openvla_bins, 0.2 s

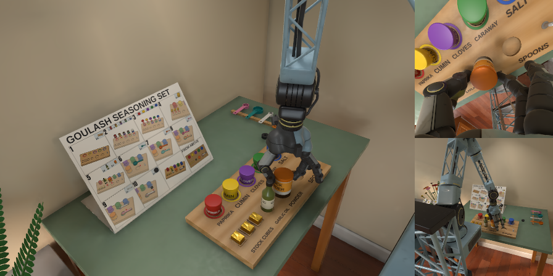R 222 110 861, 5 81 58, 98 -14 12, 48, tips 0 -37 176, 30 95 177, 0 35 178, -30 95 176. Camera 686, -5 -82 -58

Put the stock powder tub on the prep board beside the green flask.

128 132 132 128 128 128 55 128 128 128 128 128 128 128 128 128 128 128 128
